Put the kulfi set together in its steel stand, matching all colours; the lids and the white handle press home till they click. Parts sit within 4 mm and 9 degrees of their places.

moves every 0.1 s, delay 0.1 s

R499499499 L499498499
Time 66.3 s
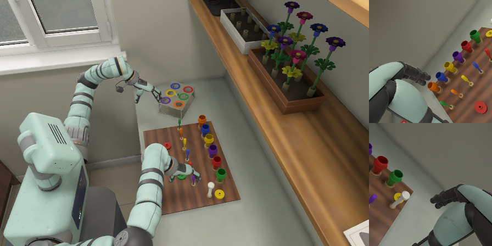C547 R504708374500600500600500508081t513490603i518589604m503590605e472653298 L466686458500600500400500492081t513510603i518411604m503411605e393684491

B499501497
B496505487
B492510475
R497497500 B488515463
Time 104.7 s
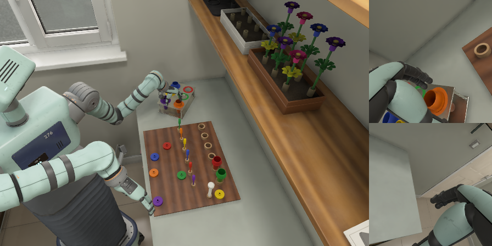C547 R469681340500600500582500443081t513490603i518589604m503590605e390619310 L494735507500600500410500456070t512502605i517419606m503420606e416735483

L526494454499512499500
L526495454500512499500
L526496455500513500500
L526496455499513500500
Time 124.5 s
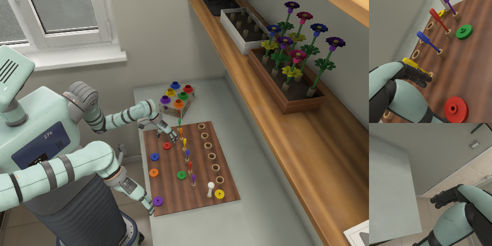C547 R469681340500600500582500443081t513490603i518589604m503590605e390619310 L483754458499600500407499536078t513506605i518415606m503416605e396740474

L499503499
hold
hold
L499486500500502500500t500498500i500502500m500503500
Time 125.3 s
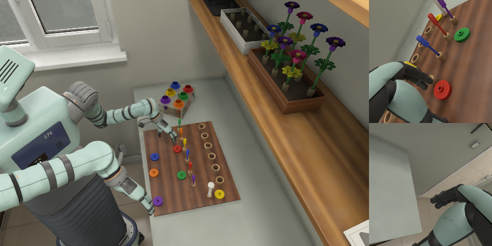C547 R469681340500600500582500443081t513490603i518589604m503590605e390619310 L484749458500600500410500544064t513499605i518422606m503423605e399737482

L506484497499518500500i500499500m500501500e520489516
L506489497499518500500t500495500i500502500m500504500e518490513
L506492497500518500500t500498500i500502500m500501500
L506494497500517500500
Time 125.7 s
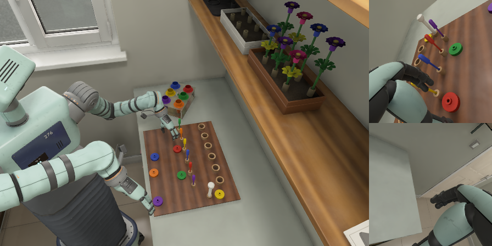C547 R469681340500600500582500443081t513490603i518589604m503590605e390619310 L487742457500600500425500566056t513495604i518425605m503427605e409731490

L506496498500517499500
L506498498500518499500
L506499497500518500500e518494502
L506500497500518500500e518495500
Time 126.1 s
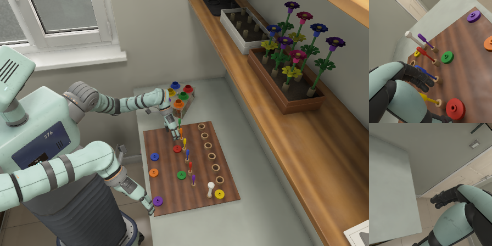C547 R469681340500600500582500443081t513490603i518589604m503590605e390619310 L490741456500600500446500584053t513493604i518428605m503427605e416727494

L506503497500518500500e517495500
L506506497500517500500e517496498
L506510497500517500500e516498495
L505520498500516500500e513503491
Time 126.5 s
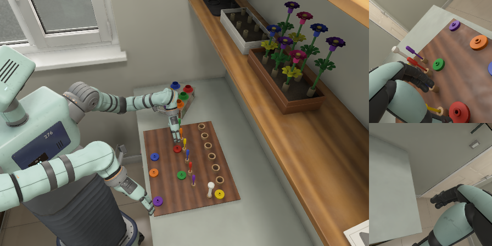C547 R469681340500600500582500443081t513490603i518589604m503590605e390619310 L494743455500600500471500596054t513494604i518428605m503427605e424725493

L504527498500514500500e509507487
L502527498500509500500e504509486
L500523499501504499500e500509487
L499513499
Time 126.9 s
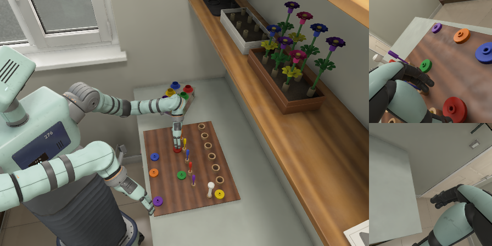C547 R469681340500600500582500443081t513490603i518589604m503590605e390619310 L496754454499600499491500600054t513494604i518428605m503427605e428728488

hold
L498498500500500500500
hold
hold
hold
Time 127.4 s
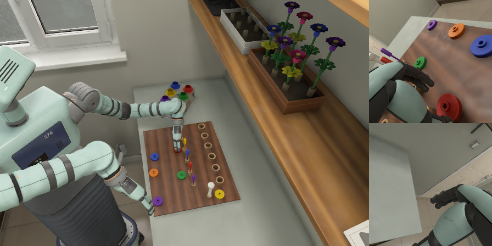C547 R469681340500600500582500443081t513490603i518589604m503590605e390619310 L496758454500600500492500600054t513494604i518428605m503427605e427729487

hold
L500508500
L500517500
L499517499
L499512499
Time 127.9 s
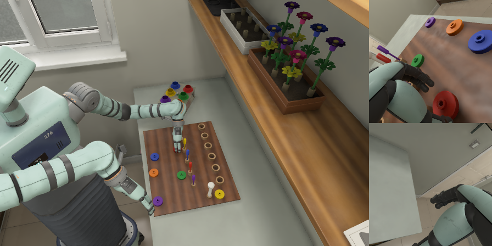C547 R469681340500600500582500443081t513490603i518589604m503590605e390619310 L496762454500600500492500600054t513494604i518428605m503427605e427730485

L499506500
hold
hold
hold
